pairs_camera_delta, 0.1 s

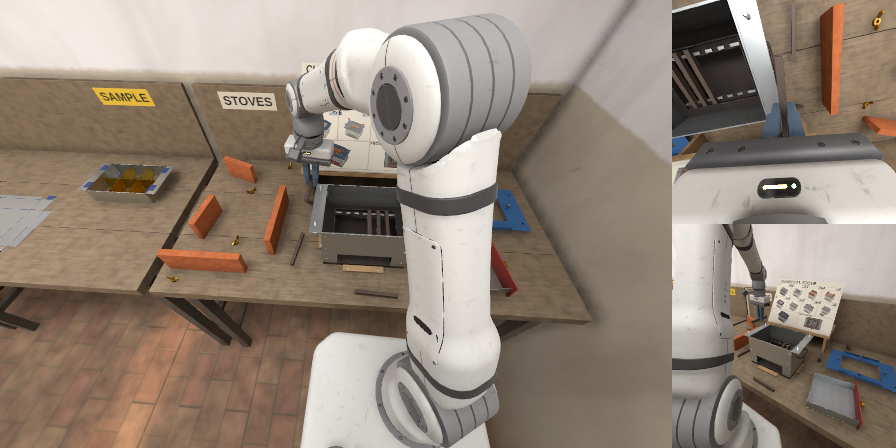R -66 -119 691, -2 62 79, -98 -16 9, 9. Base. Camera 674, 0 -62 -78

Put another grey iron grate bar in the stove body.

position x=+49 y=+20 z=-13 rotation rx=+0.1 ry=+0.7 rz=+0.8 grip=-9
